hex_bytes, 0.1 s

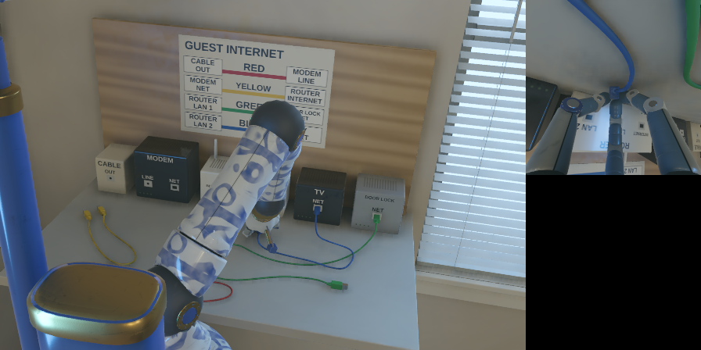R 22 823 1271, -8 71 70, -98 -20 9, 5, tips 0 -13 146, 14 7 147, 1 3 140. Base. Camera 848, 2 47 88, 100 -4 0

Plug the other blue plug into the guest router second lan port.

800800800800800800F6C80080080081A8078017F280E801800800800
